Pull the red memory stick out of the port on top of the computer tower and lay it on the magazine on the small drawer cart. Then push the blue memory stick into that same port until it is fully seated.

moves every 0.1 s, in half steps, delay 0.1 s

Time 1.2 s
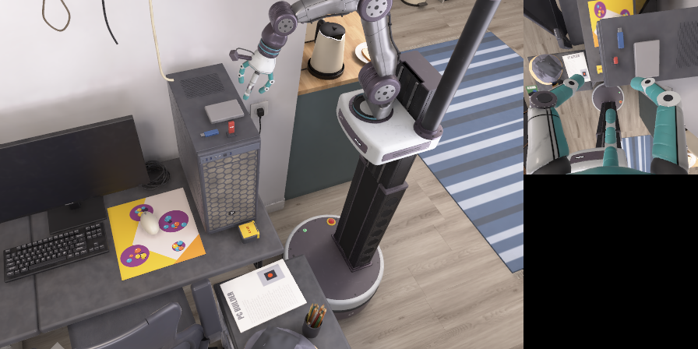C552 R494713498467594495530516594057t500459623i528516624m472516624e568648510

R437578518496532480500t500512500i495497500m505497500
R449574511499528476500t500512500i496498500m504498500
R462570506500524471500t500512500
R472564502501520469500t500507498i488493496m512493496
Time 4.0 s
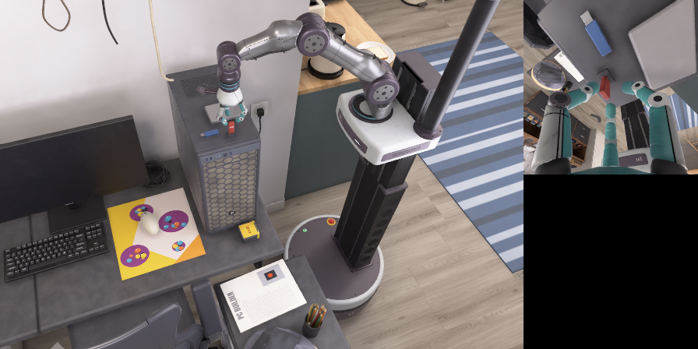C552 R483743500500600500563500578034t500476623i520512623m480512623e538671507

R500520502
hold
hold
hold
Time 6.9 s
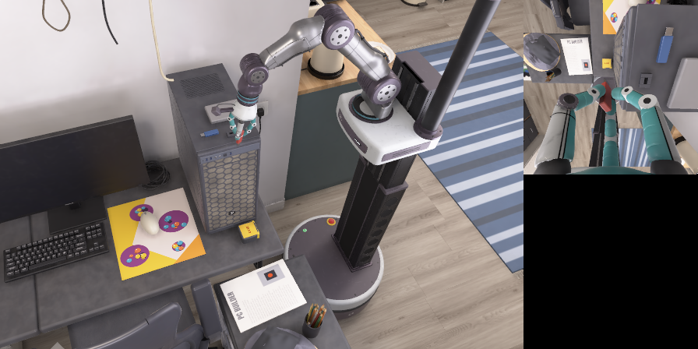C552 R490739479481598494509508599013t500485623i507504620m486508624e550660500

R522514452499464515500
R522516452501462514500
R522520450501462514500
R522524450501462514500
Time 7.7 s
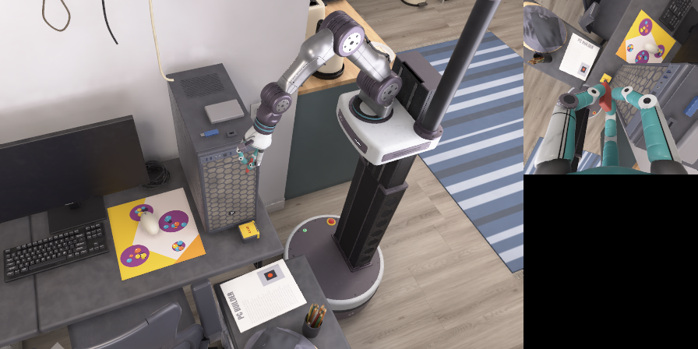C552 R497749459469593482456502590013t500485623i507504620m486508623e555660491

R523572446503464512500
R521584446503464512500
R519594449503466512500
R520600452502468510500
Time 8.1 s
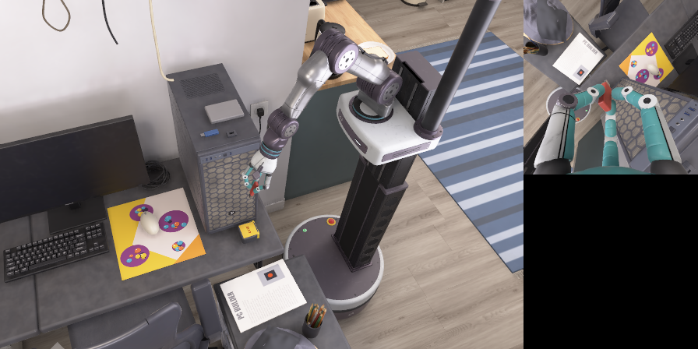C552 R501764447466591476435496576013t500484623i507504620m487508623e551667483

R520602454502470510500
R520602452500472510500m505497498
R518602453500472510500
R518602455503470512500
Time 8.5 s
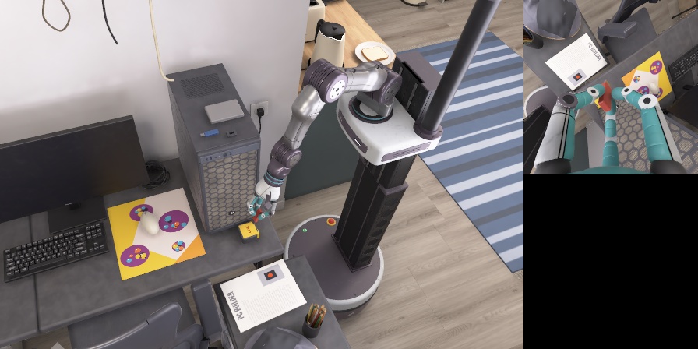C552 R505788436465589470420488559013t500484623i507504620m486508623e545686470

R518600455503470512500
R518600455501472512500
R518602455501472512500
R519600457502472510500
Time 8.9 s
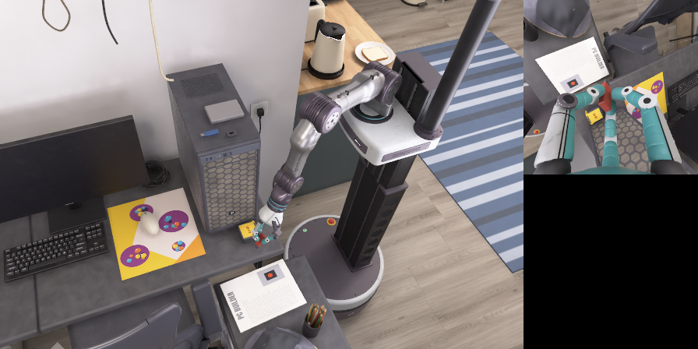C552 R507806427465587466412482543013t500484623i507504620m486508623e545701464

R517592459502476510500
R515580466500480508500
R511558475500484508500
R509536484499490506500
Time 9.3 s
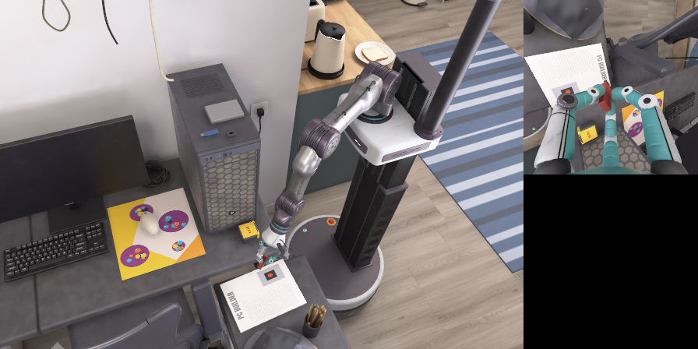C552 R510824419466586462407475528013t500484623i507504620m486508623e547721460

R505516493498494502500
R502506500
hold
hold
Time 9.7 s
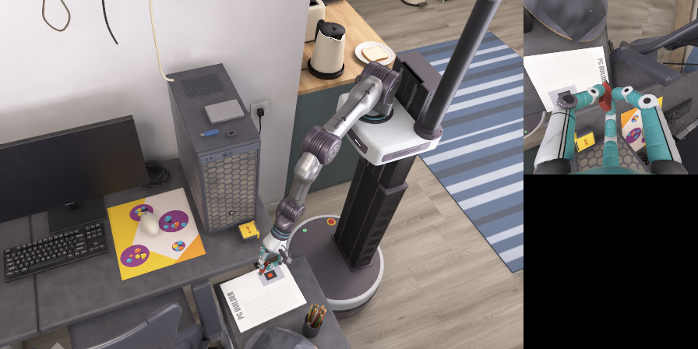C552 R511827417465585460407473524013t500484623i507504620m486508623e549728459

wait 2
Rt500505498m505496497
R497498505m505496497
Rm505496497
R499498504500500500500m505496498
Rm505496498
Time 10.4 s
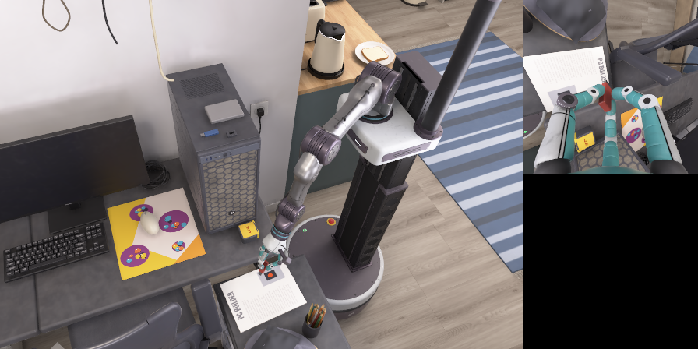C552 R511827417465585460407473525013t500484623i507504620m486508623e549728459

Rm505495498
Rm505495497
R499500504m505495497
R499508504m505495497e500510500
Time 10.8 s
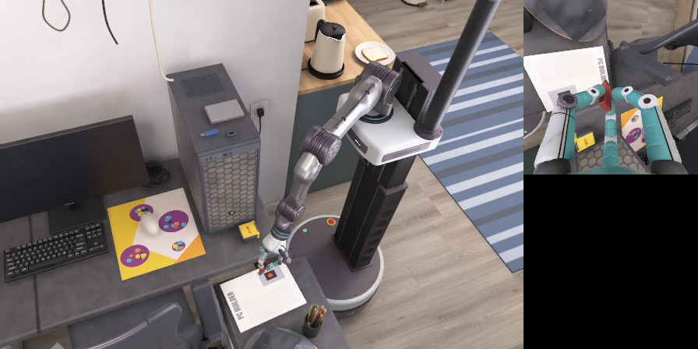C552 R511827417465585460407473525013t500484623i507504620m486508623e549728459

R499520504m505495498e500522500
R501532504m505495498e500534500
R501540504m505495498e500544500
R500550502m505495497e502554502
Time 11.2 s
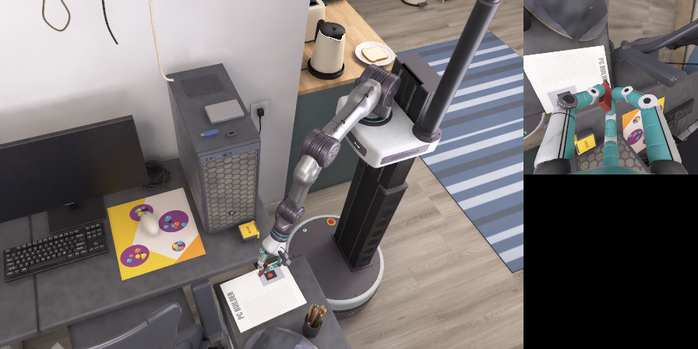C552 R511832417465585461407473525013t500484623i507504620m486508623e549734459

R498550502m505495497e500554502
R498548502m505495497e500552500
R499544504m505495497e500546500
R501544504m505495497e500546500
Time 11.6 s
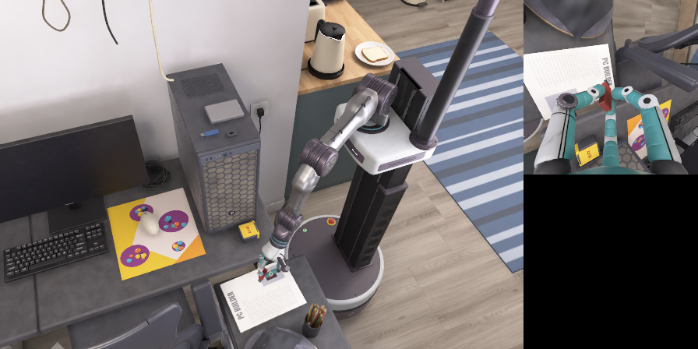C552 R511843417465585460407473525013t500484623i507504620m486508623e549745460

R501542504m505495497e500546500
R501542504m505495497e500544500
R499542504m505495497e500544500
R499544504m505495497e500546500
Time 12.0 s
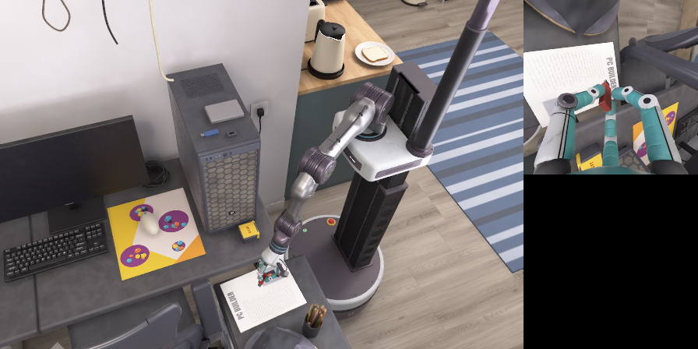C552 R511851417465585460407473525013t500484623i507504620m486508623e549752460

R498544502m505495497e500546500
R500542502m505495498e500546500
R501538504m505495498e500542500
R501534504m505495498e500538500
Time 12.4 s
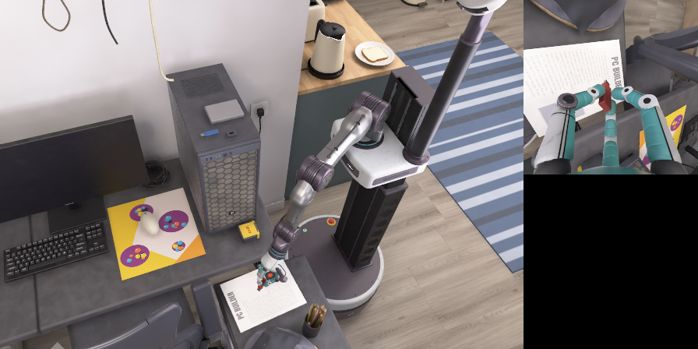C552 R511860417465585461407473525013t500484623i507504620m486508623e549761460

R499534504m505495497e500536500
R500536502m505495497e500540500
R500536502m505495497e500538500
R501536504m505495497e500538500
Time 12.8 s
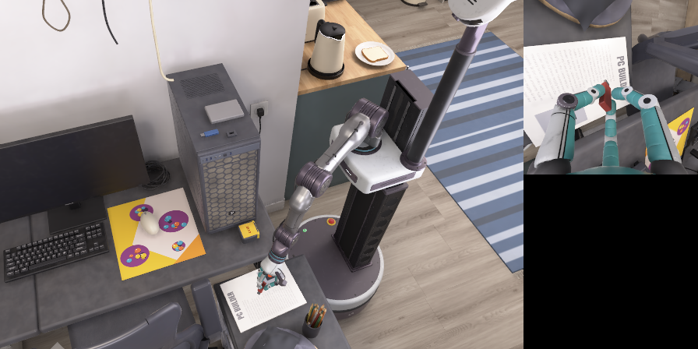C552 R511867417465585460407473525013t500484623i507504620m486508623e549768460

R499536504m505495497e500538500
R498532502m505495497e500534500
R498526502m505495497e498528498
R501516504m504495497e498516498
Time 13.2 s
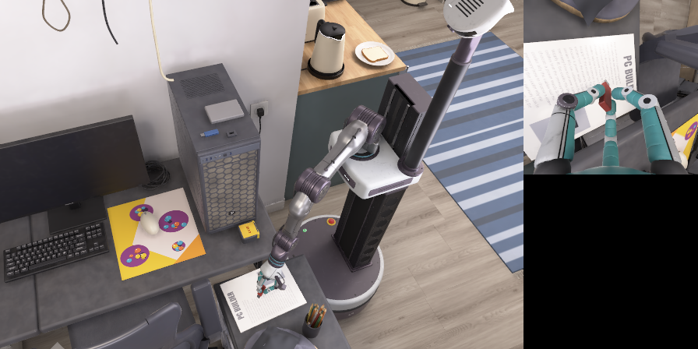C552 R511875417465585460407473525013t500484623i507504620m486508623e549776460

Rm504494497
Rm504494497
Rm504494498
Rm504494498
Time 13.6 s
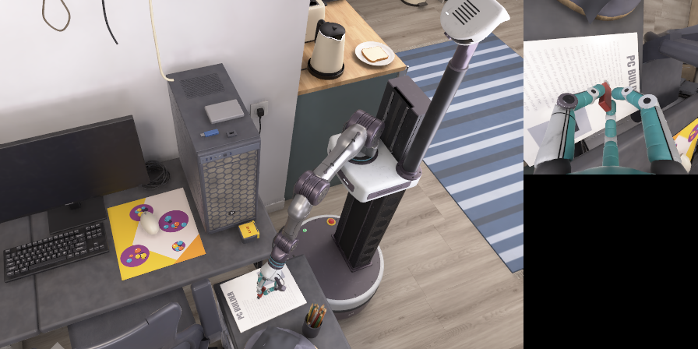C552 R511877417465585460407473525013t500484623i507504620m486508623e549778459

Rm504494498
R498500502m505494497
R501510504493500506500m505494497
R501522504486500511500m505494497
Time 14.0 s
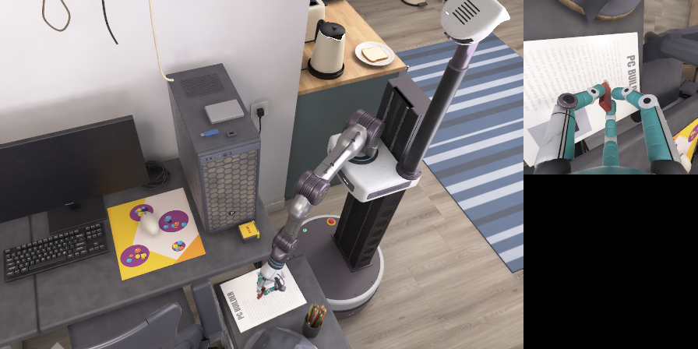C552 R511877417465585460407473525013t500484623i507504620m486508623e549779459

R503536505481500515500m504494497
R503542505477500517500m504494497
R507540511481500517500m504494498
R509534514486500511500m504494498
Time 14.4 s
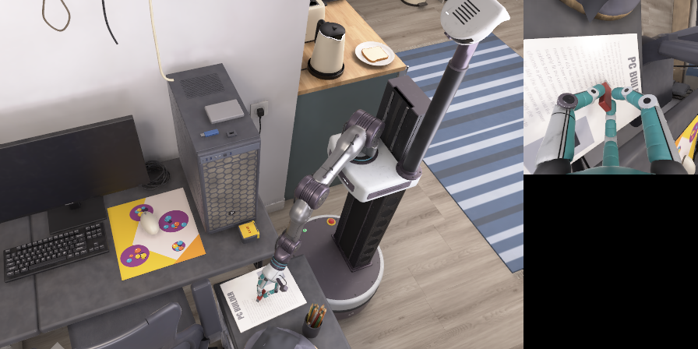C552 R511883417458576451410468528013t500484623i507504620m486508623e550787461

R512526518491500506500m504494498
R512522518m504494497
R512520518m504494497
R512518518m504494497
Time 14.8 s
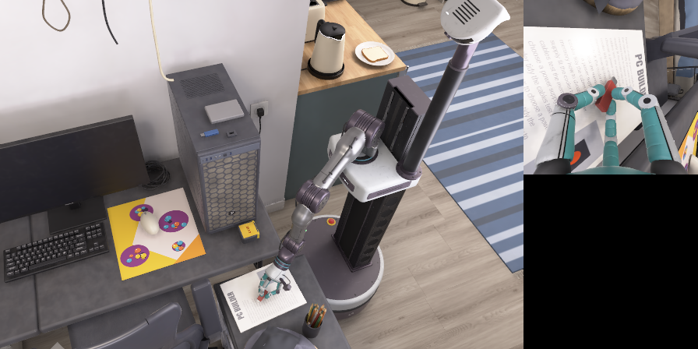C552 R513889420453571447412465530013t500484623i507504620m486508623e552795463

R509512514m504494498
Rm504494498
Rm504494498
Rm504494498
